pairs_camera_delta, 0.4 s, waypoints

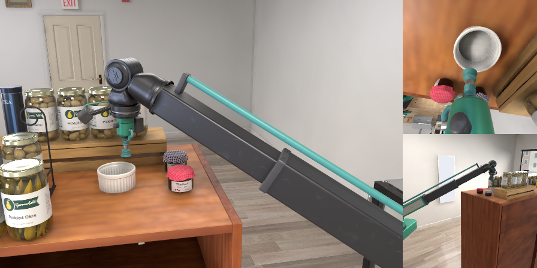R -178 51 857, -4 95 31, -70 -25 67, 40. Camera 1789, 0 -96 -28

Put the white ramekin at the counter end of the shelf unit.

position x=-25 y=+0 z=+3 rotation rx=-0.5 ry=+0.1 rz=-0.5
